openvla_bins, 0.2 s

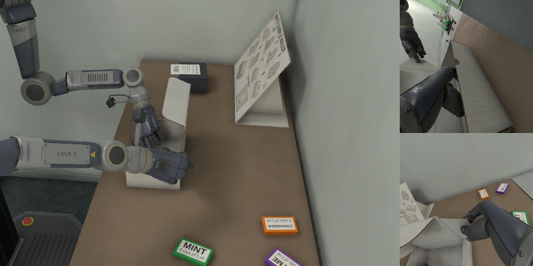R -49 63 1089, 20 -5 98, 93 33 -17, 0, tips 15 38 124, 23 50 126, 6 53 125, -10 40 58, -21 40 53. L -143 52 1333, 39 75 53, 2 -58 81, 59, tips 15 -9 124, 24 -83 125, 6 -83 125, -10 -40 66, -21 -39 59. Base. Camera 895, 4 -78 -62

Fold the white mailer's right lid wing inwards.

128 128 128 128 128 128 0 128 128 128 128 128 128 128 128 128 128 129 127 128 128 127 128 128 128 128 128 128 169 128 128 128 128 128 128 128 128 128 128 128 128 128 128 128 128 128 128
